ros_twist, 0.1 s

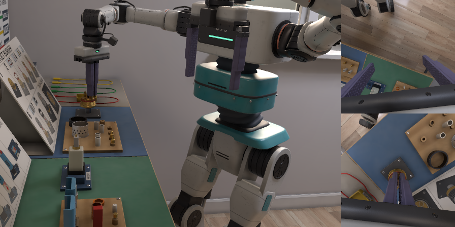R 406 -351 940, 0 0 -100, 97 24 0, 6. L 440 220 1124, 0 0 -100, 0 100 0, 128. Base. Camera 1123 788 1323, -67 -68 -32, -73 68 8

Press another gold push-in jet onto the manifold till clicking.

right_twist: {linear: {x: 0.000, y: 0.000, z: 0.000}, angular: {x: 0.00, y: 0.00, z: 0.00}}
right_gripper: {position: 0.000}
left_twist: {linear: {x: 0.000, y: 0.000, z: 0.000}, angular: {x: 0.00, y: 0.00, z: 0.00}}
left_gripper: {position: 0.128}
cmd_vel: {linear: {x: 0.000, y: 0.000}, angular: {z: 0.00}}
